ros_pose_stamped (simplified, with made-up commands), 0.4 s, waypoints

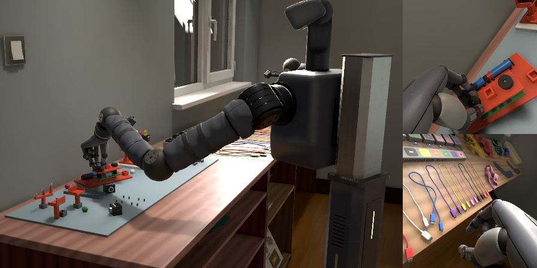R 571 -498 211, -4 -8 -100, 81 -59 1, 13, tips 15 27 124, 15 66 126, 7 44 74, -10 40 66, -22 39 60. L 671 393 71, 1 0 -100, -100 -5 -1, 10, tips 24 -35 123, 24 -63 126, 5 -57 123, -10 -42 57, -21 -41 51. Base. Camera -814 1219 551, 73 -65 -21, -66 -75 2
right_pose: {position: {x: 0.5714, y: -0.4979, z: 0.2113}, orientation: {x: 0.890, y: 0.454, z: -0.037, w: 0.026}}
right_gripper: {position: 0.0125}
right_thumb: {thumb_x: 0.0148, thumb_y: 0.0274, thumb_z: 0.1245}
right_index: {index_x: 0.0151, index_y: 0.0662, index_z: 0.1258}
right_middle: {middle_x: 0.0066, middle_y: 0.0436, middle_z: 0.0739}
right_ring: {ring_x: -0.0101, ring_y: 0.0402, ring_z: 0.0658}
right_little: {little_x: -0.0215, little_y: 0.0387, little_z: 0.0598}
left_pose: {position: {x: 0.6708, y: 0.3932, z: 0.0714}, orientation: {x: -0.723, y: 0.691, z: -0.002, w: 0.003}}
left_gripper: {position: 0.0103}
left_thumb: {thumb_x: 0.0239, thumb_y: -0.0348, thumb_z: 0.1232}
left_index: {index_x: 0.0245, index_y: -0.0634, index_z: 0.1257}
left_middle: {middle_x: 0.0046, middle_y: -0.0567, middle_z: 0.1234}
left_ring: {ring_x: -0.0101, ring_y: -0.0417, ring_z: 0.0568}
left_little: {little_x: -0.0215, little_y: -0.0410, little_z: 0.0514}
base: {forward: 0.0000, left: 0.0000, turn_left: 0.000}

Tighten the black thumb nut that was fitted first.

right_pose: {position: {x: 0.5720, y: -0.4982, z: 0.2108}, orientation: {x: 0.890, y: 0.454, z: -0.037, w: 0.026}}
right_gripper: {position: 0.0120}
right_thumb: {thumb_x: 0.0147, thumb_y: 0.0272, thumb_z: 0.1244}
right_index: {index_x: 0.0151, index_y: 0.0664, index_z: 0.1258}
right_middle: {middle_x: 0.0065, middle_y: 0.0435, middle_z: 0.0738}
right_ring: {ring_x: -0.0102, ring_y: 0.0403, ring_z: 0.0658}
right_little: {little_x: -0.0213, little_y: 0.0386, little_z: 0.0598}
left_pose: {position: {x: 0.6700, y: 0.3935, z: 0.0712}, orientation: {x: -0.723, y: 0.691, z: -0.002, w: 0.003}}
left_gripper: {position: 0.0000}
left_thumb: {thumb_x: 0.0243, thumb_y: -0.0336, thumb_z: 0.1233}
left_index: {index_x: 0.0242, index_y: -0.0642, index_z: 0.1257}
left_middle: {middle_x: 0.0047, middle_y: -0.0582, middle_z: 0.1236}
left_ring: {ring_x: -0.0102, ring_y: -0.0411, ring_z: 0.0573}
left_little: {little_x: -0.0212, little_y: -0.0412, little_z: 0.0514}
